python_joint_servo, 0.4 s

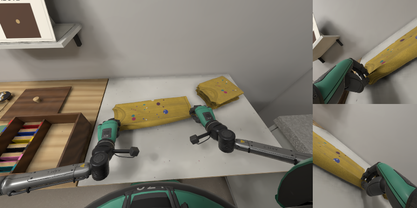R joints 10 72 -56 125 -37 -46 101, 421 -225 864, 50 6 -87, 86 9 50, 0, tips 16 46 121, 22 58 125, 4 56 124, -12 52 122, -28 54 109. L joints 35 58 -89 130 -34 -79 102, 379 152 864, 49 4 -87, -87 -8 -49, 0, tips 18 -44 122, 24 -59 126, 4 -59 126, -12 -52 122, -28 -55 109. Torso joints 321. Base. Head -5 48. Camera 101 -7 1372, 63 -6 -78, -9 -100 0
right.servo_j([0.171, 1.251, -0.969, 2.188, -0.641, -0.798, 1.770])
right.gripper.move(0.000)
right.move_thumb(0.016, 0.046, 0.121)
right.move_index(0.022, 0.058, 0.125)
right.move_middle(0.004, 0.056, 0.124)
right.move_ring(-0.012, 0.052, 0.122)
right.move_little(-0.028, 0.054, 0.109)
left.servo_j([0.615, 1.015, -1.561, 2.272, -0.594, -1.387, 1.778])
left.gripper.move(0.000)
left.move_thumb(0.018, -0.044, 0.122)
left.move_index(0.024, -0.059, 0.126)
left.move_middle(0.004, -0.059, 0.126)
left.move_ring(-0.012, -0.052, 0.122)
left.move_little(-0.028, -0.055, 0.109)
torso.move(0.321)
base.move(0.000, 0.000, 0.000)
head.move(-0.086, 0.836)

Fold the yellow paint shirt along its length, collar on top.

right.servo_j([0.136, 1.264, -0.975, 2.201, -0.692, -0.814, 1.807])
right.move_thumb(0.019, 0.069, 0.108)
right.move_index(0.020, 0.040, 0.117)
right.move_middle(0.004, 0.049, 0.121)
right.move_ring(-0.012, 0.053, 0.122)
right.move_little(-0.028, 0.055, 0.109)
left.servo_j([0.588, 1.013, -1.576, 2.276, -0.631, -1.404, 1.791])
left.move_thumb(0.019, -0.069, 0.108)
left.move_index(0.020, -0.039, 0.117)
left.move_middle(0.005, -0.048, 0.121)
